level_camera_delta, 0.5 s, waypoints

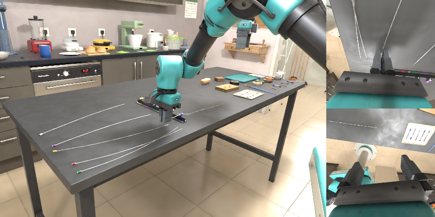R 359 81 1066, 0 100 0, 46 0 89, 94. L 22 332 786, -1 100 1, -69 -1 73, 5. Camera 1215, 1 35 94, 100 -4 0

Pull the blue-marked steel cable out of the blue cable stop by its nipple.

R500500500 L358500351500500500495
